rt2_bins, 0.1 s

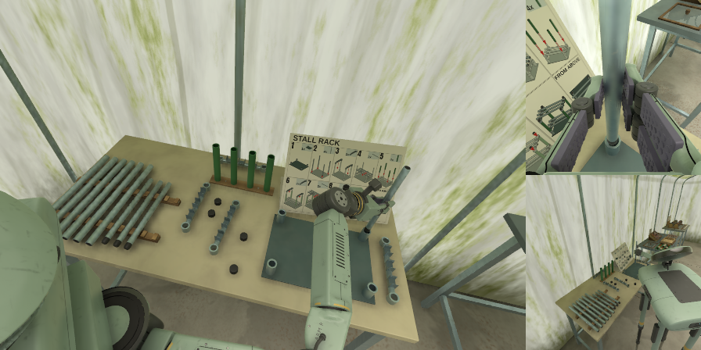R 962 -34 210, 92 -13 -38, -14 -99 1, 18. Base. Camera 343 -230 781, 43 57 -70, 84 -53 9

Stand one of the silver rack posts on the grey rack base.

0 128 128 124 128 128 128 254 128 128 128
